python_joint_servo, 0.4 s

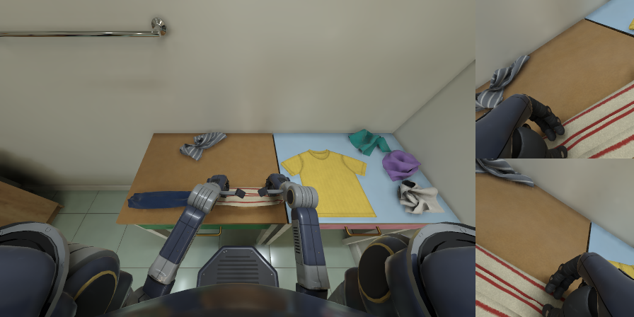R joints 28 -16 -29 117 0 -66 0, 387 -136 812, -1 14 -99, 100 0 -1, 13, tips 15 33 124, 24 61 125, 6 61 125, -10 40 66, -22 39 60. L joints -9 -9 -19 113 -14 -69 30, 381 54 812, -2 -14 -99, -100 0 2, 13, tips 15 -33 125, 24 -61 126, 6 -61 125, -10 -40 66, -21 -39 60. Torso joints 596. Base. Head 0 54. Camera 104 0 1448, 58 0 -81, 0 -100 0
right.servo_j([0.484, -0.285, -0.508, 2.036, 0.001, -1.150, 0.009])
right.gripper.move(0.013)
right.move_thumb(0.015, 0.033, 0.124)
right.move_index(0.024, 0.061, 0.125)
right.move_middle(0.006, 0.061, 0.125)
right.move_ring(-0.010, 0.040, 0.066)
right.move_little(-0.022, 0.039, 0.060)
left.servo_j([-0.162, -0.159, -0.332, 1.975, -0.239, -1.209, 0.532])
left.gripper.move(0.013)
left.move_thumb(0.015, -0.033, 0.125)
left.move_index(0.024, -0.061, 0.126)
left.move_middle(0.006, -0.061, 0.125)
left.move_ring(-0.010, -0.040, 0.066)
left.move_little(-0.021, -0.039, 0.060)
torso.move(0.596)
base.move(0.000, 0.000, 0.000)
head.move(0.002, 0.951)

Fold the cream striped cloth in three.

right.servo_j([0.483, -0.301, -0.495, 2.003, 0.007, -1.103, -0.007])
right.move_index(0.024, 0.061, 0.126)
right.move_middle(0.006, 0.060, 0.125)
right.move_ring(-0.011, 0.040, 0.066)
left.servo_j([-0.159, -0.178, -0.326, 1.942, -0.242, -1.158, 0.534])
left.gripper.move(0.012)
left.move_thumb(0.015, -0.033, 0.124)
left.move_index(0.024, -0.060, 0.125)
left.move_ring(-0.010, -0.041, 0.066)
head.move(-0.001, 0.951)
